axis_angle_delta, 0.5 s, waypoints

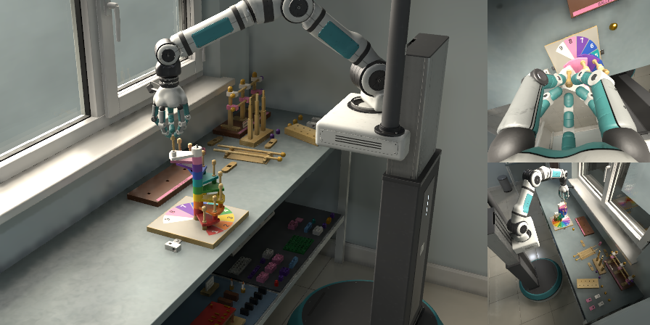R 565 406 1049, -2 0 -100, -96 -29 2, 25, tips 0 -21 146, 20 -7 146, 12 16 147, -12 16 146, -18 -6 146. Base. Camera -553 2126 1865, 41 -81 -41, -89 -45 0

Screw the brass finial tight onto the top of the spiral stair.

position: 1.3 -7.9 0.8; rotation: 0.00 0.00 -1.00 5.6; gripper: 5.3; thumb: 0.0 -1.4 0.0; index: 1.3 -0.4 0.0; middle: 0.8 1.1 0.0; ring: -0.9 1.3 0.0; little: -1.5 -0.4 0.0
